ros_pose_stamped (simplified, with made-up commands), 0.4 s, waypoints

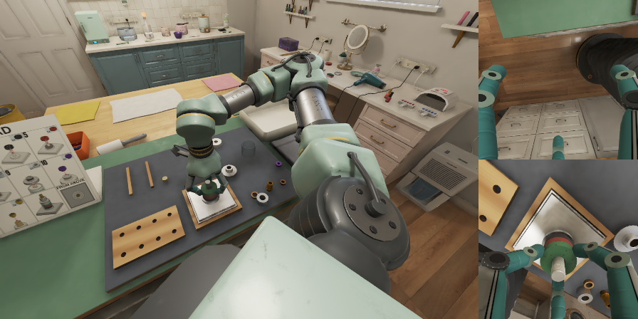R 358 -262 99, 0 0 -100, -25 -97 0, 43, tips 0 -29 146, 26 15 146, -26 15 146. L 367 356 261, 0 0 -100, 0 -100 0, 142, tips 0 82 147, 71 -41 147, -71 -41 147. Base. Head -51 45. Camera 76 -62 552, 44 -55 -71, -77 -63 0
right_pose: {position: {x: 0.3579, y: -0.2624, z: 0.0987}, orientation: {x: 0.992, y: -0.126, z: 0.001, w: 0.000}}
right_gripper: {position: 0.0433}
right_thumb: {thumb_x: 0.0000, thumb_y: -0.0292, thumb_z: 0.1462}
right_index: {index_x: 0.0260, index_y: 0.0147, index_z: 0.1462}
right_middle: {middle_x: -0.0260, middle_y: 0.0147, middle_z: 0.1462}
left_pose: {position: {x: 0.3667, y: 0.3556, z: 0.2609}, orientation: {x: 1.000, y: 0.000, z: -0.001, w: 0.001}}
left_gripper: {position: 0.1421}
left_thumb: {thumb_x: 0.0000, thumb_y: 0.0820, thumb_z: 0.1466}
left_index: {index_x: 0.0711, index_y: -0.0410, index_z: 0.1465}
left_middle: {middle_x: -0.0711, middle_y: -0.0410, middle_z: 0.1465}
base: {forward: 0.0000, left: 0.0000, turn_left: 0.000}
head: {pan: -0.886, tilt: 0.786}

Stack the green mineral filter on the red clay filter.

right_pose: {position: {x: 0.3587, y: -0.2635, z: 0.1133}, orientation: {x: 0.992, y: -0.126, z: -0.001, w: 0.000}}
right_gripper: {position: 0.0531}
right_thumb: {thumb_x: 0.0000, thumb_y: -0.0349, thumb_z: 0.1464}
right_index: {index_x: 0.0309, index_y: 0.0174, index_z: 0.1465}
right_middle: {middle_x: -0.0313, middle_y: 0.0177, middle_z: 0.1464}
left_pose: {position: {x: 0.3669, y: 0.3550, z: 0.2611}, orientation: {x: 1.000, y: 0.000, z: 0.000, w: 0.001}}
base: {forward: -0.0002, left: -0.0005, turn_left: -0.001}
